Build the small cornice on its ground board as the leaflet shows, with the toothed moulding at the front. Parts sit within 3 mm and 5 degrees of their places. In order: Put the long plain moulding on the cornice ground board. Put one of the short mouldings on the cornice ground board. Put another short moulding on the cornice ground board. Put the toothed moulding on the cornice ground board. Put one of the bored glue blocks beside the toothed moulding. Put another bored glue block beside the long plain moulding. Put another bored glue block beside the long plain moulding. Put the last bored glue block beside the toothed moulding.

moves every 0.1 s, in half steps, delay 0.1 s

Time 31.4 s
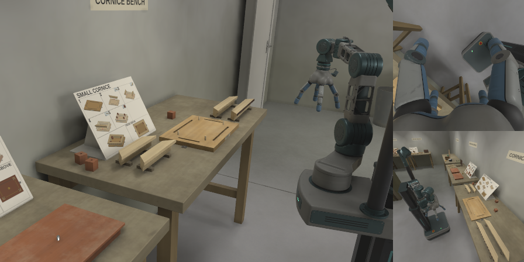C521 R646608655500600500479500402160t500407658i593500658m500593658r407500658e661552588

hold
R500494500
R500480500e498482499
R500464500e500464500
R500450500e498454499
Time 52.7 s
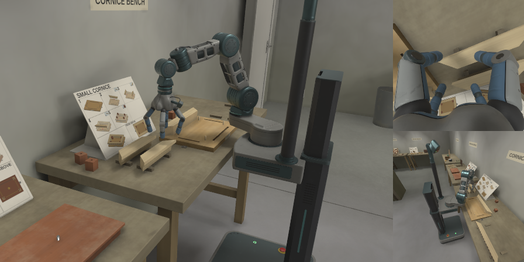C521 R471633603500600501400500494098t500441657i559500657m500559657r442500657e531545638

R490518446498442499500e474516469
R494532464500468500500
R497536482
R499522497
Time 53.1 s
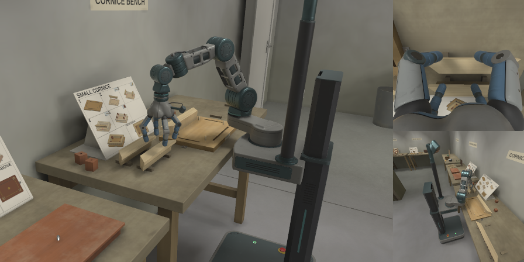C521 R469638593501600500408501461098t500441657i559500657m500559657r442500657e525549631

hold
hold
hold
hold
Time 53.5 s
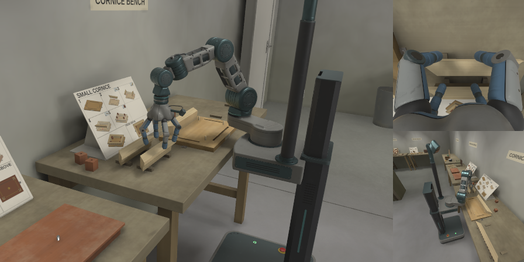C521 R469640592500600500408500462098t500441657i559500657m500559657r442500657e525550630

R493508484
R488516470t500505500i495500500m500495500r505500500
R485524466
R487528474t500505500i495500500m500495500r505500500
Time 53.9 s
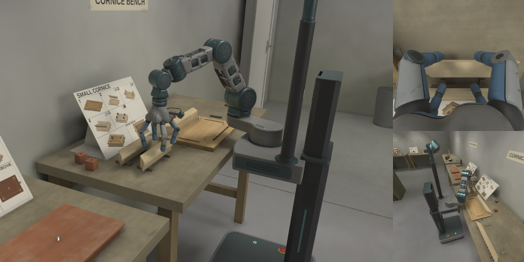C521 R467642588500600500408500462094t500443657i557500657m500557657r443500657e523551628

R492528486499500502500t500501500i498500500m500498500r502500500
R498526496t500507500i490500499m500490499r510500499
R502516501t500505500i495500500m500495500r505500500
R500506500t500512500i488500500m500488500r512500500
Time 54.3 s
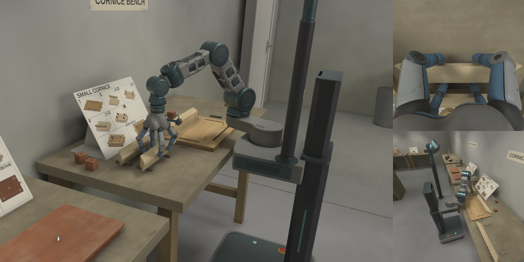C521 R466648586500600500408500462082t500449657i551500657m500550657r450500657e519553624

hold
R500500500t500511498i482500496m500482496r518500496
Rt500520493i467500488m500467488r532500488
Rt500528489i458500480m500458480r542500480
